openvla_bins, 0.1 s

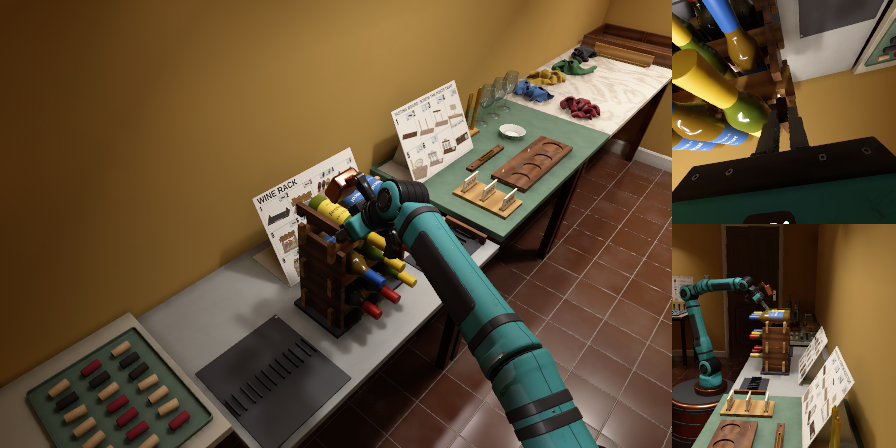R 20 20 1105, -49 29 82, -69 46 -57, 13. Base. Camera 1085, 1 -77 -64

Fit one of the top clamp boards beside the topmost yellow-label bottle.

128 130 131 128 128 128 0 128 128 128
